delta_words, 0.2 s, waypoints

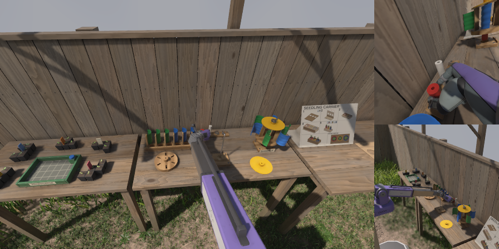R 118 823 929, -18 57 80, 98 0 22, 8, tips 15 26 122, 15 65 123, 7 32 76, -8 29 69, -17 30 59. Base. Camera 875, 0 63 78, 100 0 0

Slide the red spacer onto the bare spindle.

R up 3 close 8t501515496i502488498m500499496r500500496l500500498 B500500500
